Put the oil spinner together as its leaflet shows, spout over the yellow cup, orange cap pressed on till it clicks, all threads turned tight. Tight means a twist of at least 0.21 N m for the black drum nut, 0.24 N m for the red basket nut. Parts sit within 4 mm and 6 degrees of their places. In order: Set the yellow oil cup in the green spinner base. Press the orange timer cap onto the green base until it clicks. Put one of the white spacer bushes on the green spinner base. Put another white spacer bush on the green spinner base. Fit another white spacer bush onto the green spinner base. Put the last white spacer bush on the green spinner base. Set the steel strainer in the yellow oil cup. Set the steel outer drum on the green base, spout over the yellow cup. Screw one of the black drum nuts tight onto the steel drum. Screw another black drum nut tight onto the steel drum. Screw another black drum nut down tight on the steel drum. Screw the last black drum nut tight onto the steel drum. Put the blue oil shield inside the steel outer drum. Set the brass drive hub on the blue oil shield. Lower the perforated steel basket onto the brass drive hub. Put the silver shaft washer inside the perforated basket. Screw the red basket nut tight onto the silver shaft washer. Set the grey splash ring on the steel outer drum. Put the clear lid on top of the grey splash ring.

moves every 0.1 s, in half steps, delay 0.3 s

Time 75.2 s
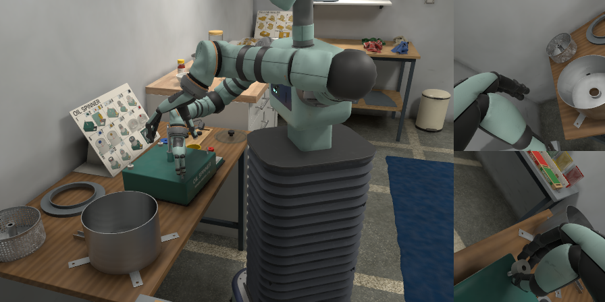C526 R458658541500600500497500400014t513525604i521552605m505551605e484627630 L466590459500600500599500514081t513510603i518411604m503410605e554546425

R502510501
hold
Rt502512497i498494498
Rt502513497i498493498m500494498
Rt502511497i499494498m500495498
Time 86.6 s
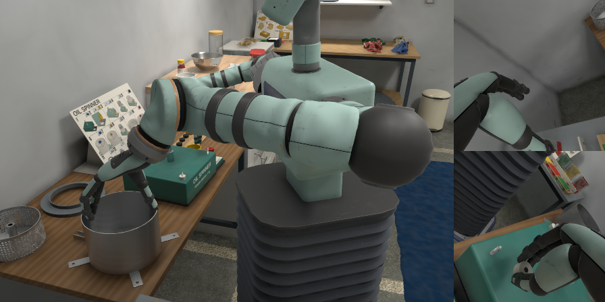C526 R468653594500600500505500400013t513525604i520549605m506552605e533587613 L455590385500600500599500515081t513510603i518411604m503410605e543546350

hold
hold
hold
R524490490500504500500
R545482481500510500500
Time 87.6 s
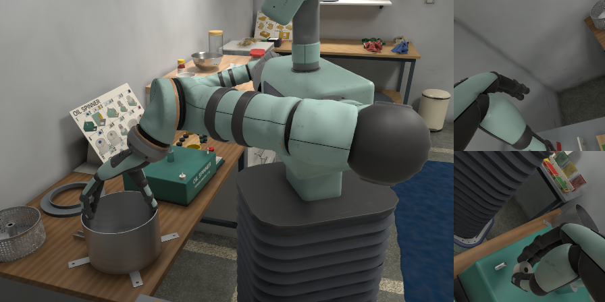C526 R475651591500600500499500400013t513525604i520549605m506552605e541586613 L455590385500600500599500515081t513510603i518411604m503410605e543546351

hold
R501502498498500500500
R503508497497500503500
R503510497
R503510497
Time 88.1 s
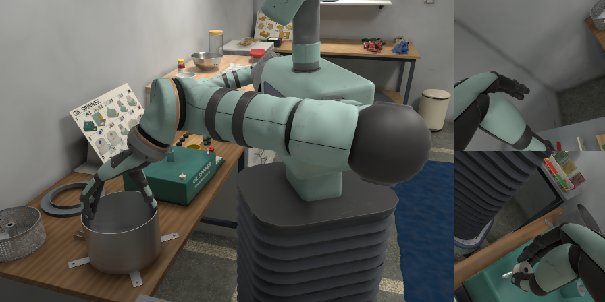C526 R478653590500600500497500400013t513525604i520549605m506552605e544587612 L455590385500600500599500515081t513510603i518411604m503410605e543546351

R502510500
R500508500
R502504500
hold
hold
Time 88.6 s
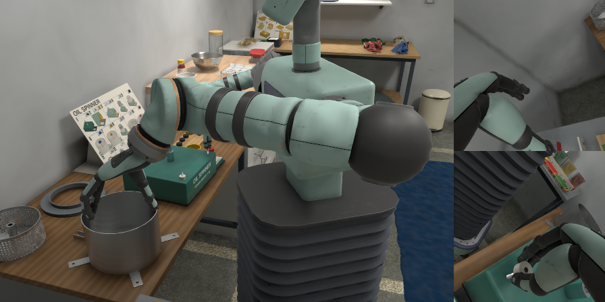C526 R478656590499600499497499400013t513525604i520549605m506552605e544590611 L455590385500600500599500515081t513510603i518411604m503410605e543546351

Rt499513496m499490495
R502498500
R502508500
R500518500
R500522500
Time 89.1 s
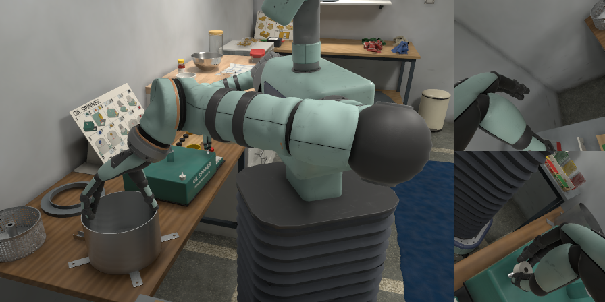C526 R478657590499600499497499400013t513525604i520549605m505552605e544590611 L455590385500600500599500515081t513510603i518411604m503410605e543546351

R502520500
R500512500
hold
R502498500
hold
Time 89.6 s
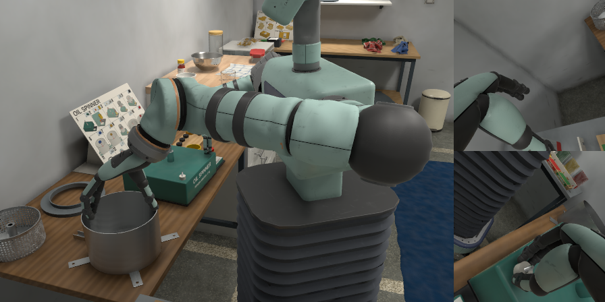C526 R478663590499600498497498400013t513525604i520549605m505552605e544594611 L455590385500600500599500515081t513510603i518411604m503410605e543546351

Rt499510497i500498499m500493497
Rt500503499i500499500m500498499
Rt500499500i500501500m500501500
Rt500499500i500501500m500501500
Rt500498500i500502500m500502500
Rt500498500i500503500m500502500
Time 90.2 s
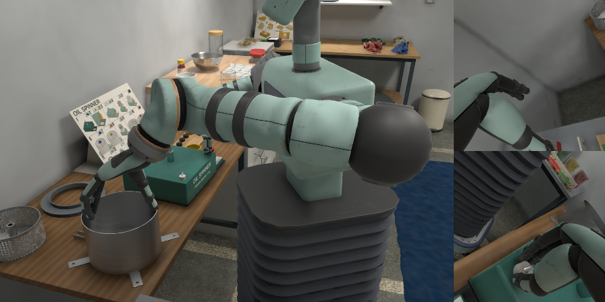C526 R478663590499600499497499400013t513525604i520549605m505552605e544594610 L455590385500600500599500515081t513510603i518411604m503410605e543546351

Rt500494500i500507500m500506500
Rt500493500i500508500
Rt500493500
Rt500494500
hold
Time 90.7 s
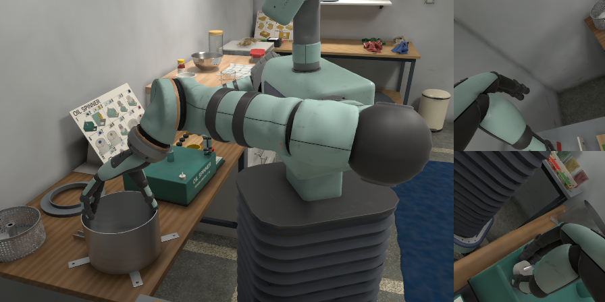C526 R478663590499600499497499400020t513522604i520553605m505556605e543594610 L455590385500600500599500515081t513510603i518411604m503410605e543546351

Rt500497501i500501500
Rt500501501
Rt500505500i500499500m500499500
Rt501511499i500496500m500496499
R502494500t501516497i499493499m500494498
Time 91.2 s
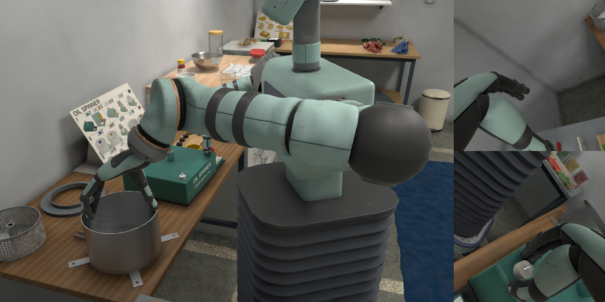C526 R478663590499600499497499400033t513514604i520560605m505560605e543594610 L455590385500600500599500515081t513510603i518411604m503410605e543546351

R500474498500504500500t500501500i500502500m500502500
R494452493500510500500t500494501i500505500m500506501
R480440476500520500500t499485501i501512501m500511501
R461438458500528500500t500484500i500514500m500514500
R443452442500534500500t500483500i500517500m500516500
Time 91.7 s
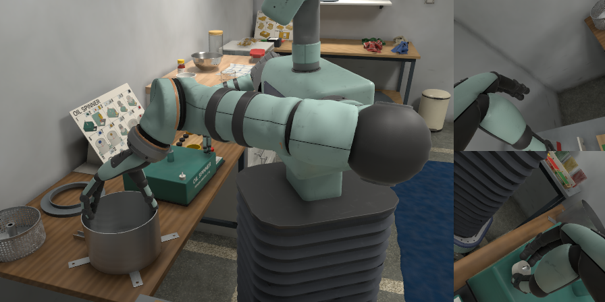C526 R477659590499600499494499400022t513522604i520557605m505557604e544592611 L455590385500600500599500515081t513510603i518411604m503410605e543546351

R430470433500536500500t500483500i500516500m500517500
R427484427500536500500i500511500
R426492425500536500500
R424498426499536502500
R424504424499536502500
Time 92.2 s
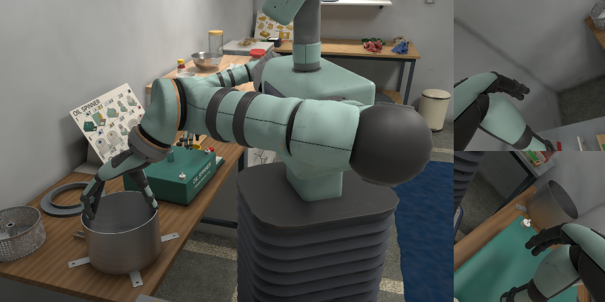C526 R465648577500600500469500405064t513501605i520578606m505577605e539586613 L455590385500600500599500515081t513510603i518411604m503410605e543546351

R426506423500538502500
R426506425500538502500
R427510427499536502500e426558475
R427518429499536502500e435596462
R430534433499536502500
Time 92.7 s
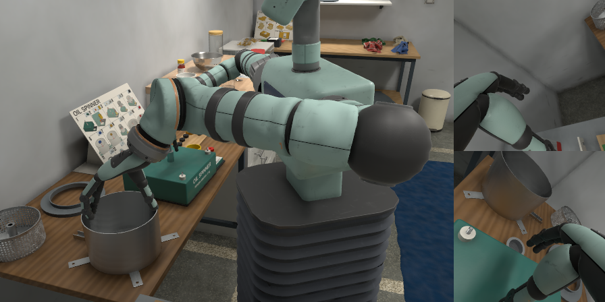C526 R444649557501600501438502421076t513494605i520583605m505583605e515582612 L455590385500600500599500515081t513510603i518411604m503410605e543546351

R437550435500534502500
R452568448500526502500
R469580464501516504500
R485572481
R499554494
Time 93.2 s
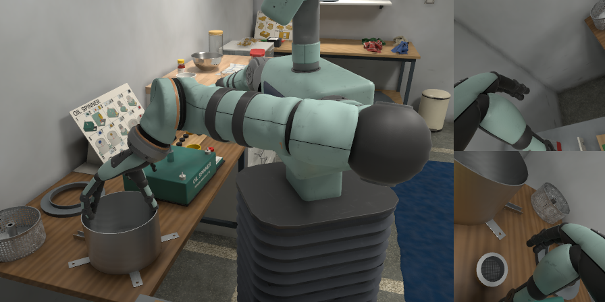C526 R423660537502600500414501449076t513494605i520583605m505583605e496605601 L455590385500600500599500515081t513510603i518411604m503410605e543546351

R502530500
hold
hold
hold
R500514500
